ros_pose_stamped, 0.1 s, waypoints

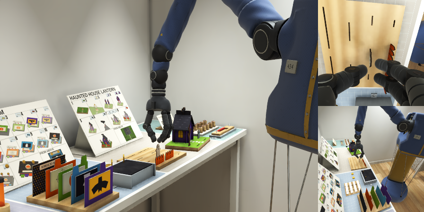R 339 -670 86, 10 15 -98, -60 80 7, 12, tips 0 -18 176, 15 16 178, -15 17 178. Base. Camera 1143 1126 551, -41 -90 -17, -91 41 0
pose: {position: {x: 0.3394, y: -0.6701, z: 0.0859}, orientation: {x: -0.313, y: 0.945, z: 0.058, w: 0.070}}
gripper: {position: 0.0124}
thumb: {thumb_x: 0.0000, thumb_y: -0.0184, thumb_z: 0.1763}
index: {index_x: 0.0152, index_y: 0.0165, index_z: 0.1777}
middle: {middle_x: -0.0152, middle_y: 0.0166, middle_z: 0.1781}
base: {forward: 0.0000, left: 0.0000, turn_left: 0.000}

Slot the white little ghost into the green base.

pose: {position: {x: 0.3404, y: -0.6700, z: 0.0654}, orientation: {x: -0.313, y: 0.945, z: 0.058, w: 0.070}}
gripper: {position: 0.0118}
thumb: {thumb_x: 0.0000, thumb_y: -0.0175, thumb_z: 0.1763}
index: {index_x: 0.0152, index_y: 0.0162, index_z: 0.1776}
middle: {middle_x: -0.0152, middle_y: 0.0167, middle_z: 0.1780}
